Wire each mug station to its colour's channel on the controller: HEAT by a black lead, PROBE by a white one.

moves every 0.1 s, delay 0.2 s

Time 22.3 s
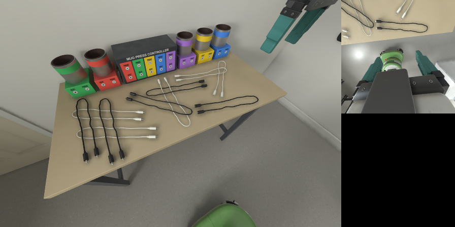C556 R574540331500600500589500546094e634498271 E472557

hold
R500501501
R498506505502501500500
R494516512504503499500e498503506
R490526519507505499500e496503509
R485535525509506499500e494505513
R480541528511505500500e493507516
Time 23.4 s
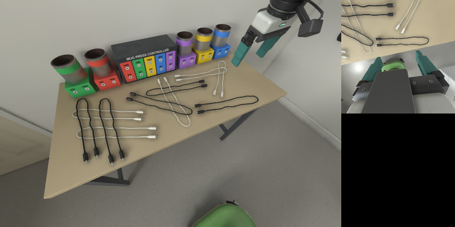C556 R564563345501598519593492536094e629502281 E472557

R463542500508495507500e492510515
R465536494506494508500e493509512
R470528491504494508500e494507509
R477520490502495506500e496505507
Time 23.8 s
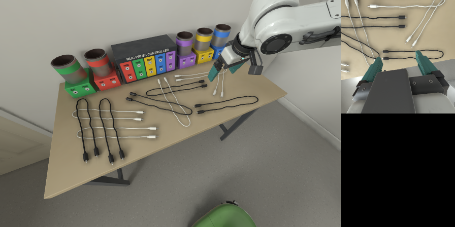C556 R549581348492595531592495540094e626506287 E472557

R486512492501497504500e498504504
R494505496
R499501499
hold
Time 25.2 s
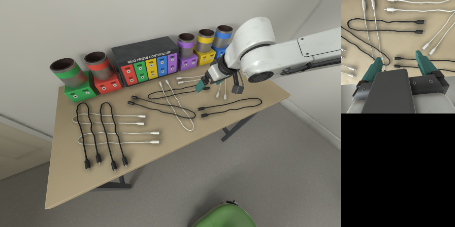C556 R541589345483593533589500545094e623508290 E472557

B538519488
B537519489
B535517490
B531516490
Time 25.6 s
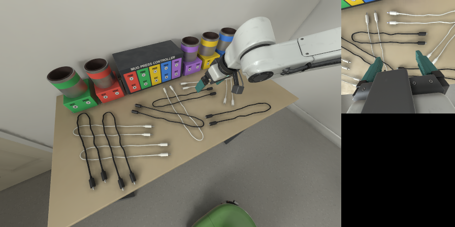C556 R541589345483593533589500545094e623508291 E472557

B526513492
B520510494
B513507496
B506503498
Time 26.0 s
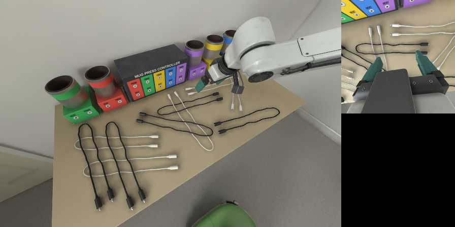C556 R541589345483593533589500545094e624508290 E472557

hold
hold
hold
E501500
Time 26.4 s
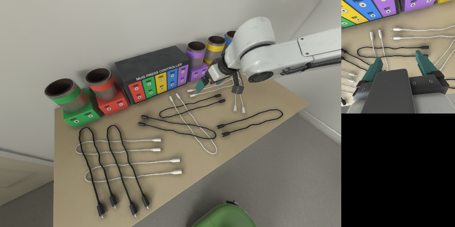C556 R541589345483593533589500545094e624508289 E472557

E514498
E536494
E553491
E552491
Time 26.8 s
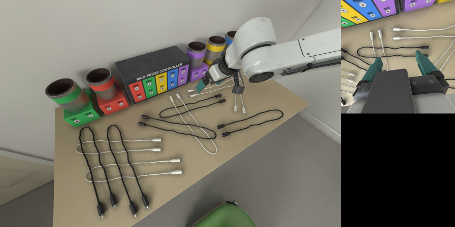C556 R544589343484593534591500543094e626508286 E474556

hold
hold
hold
hold
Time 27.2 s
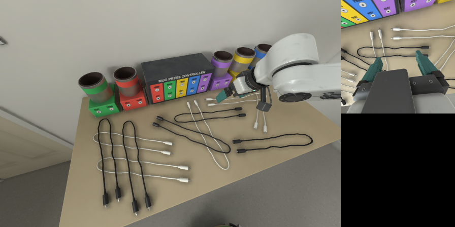C554 R565590332491593536597500524094e634509260 E485554

hold
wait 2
R490502499500499500460
R478505499500498500460
R464508499500494500460
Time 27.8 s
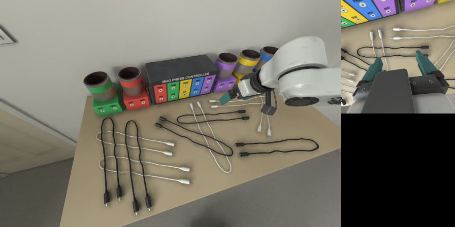C554 R565590331491593536597500523094e634509259 E486554

R455509498500489500500e482510531
R447511497500483500460e478508534
R445511497500478500460e475508534
R444512497500476500460e472510534
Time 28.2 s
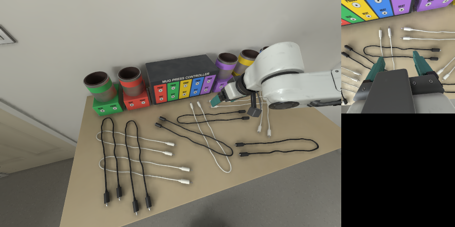C554 R550594331487593535594500534071e627514271 E486554

R444511498500476500500e469509534
R444512498500475500500e467508533
R445511498500475500500e465507531
R445512497500476501500e463508529
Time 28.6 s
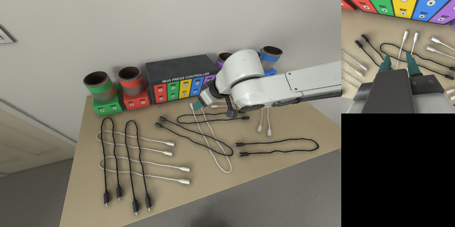C554 R526598330477593529577500564035e614517286 E486554

R445512497500478501500e461507527
R449511498501483500500e459508525
R454511498501488500500e462510521
R467512498500493500500
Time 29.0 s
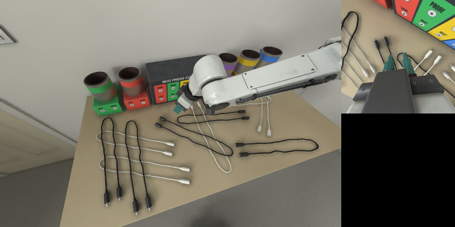C554 R503604329468593519551500586027e598520298 E486554

R480514498
R491508500
hold
hold
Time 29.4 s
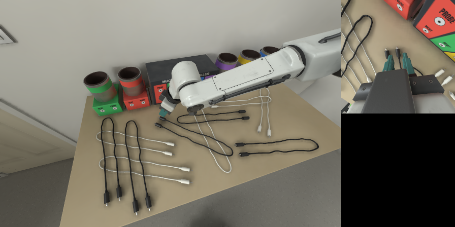C554 R491609329467593516544500590027e589525302 E486554

hold
hold
hold
R501499499
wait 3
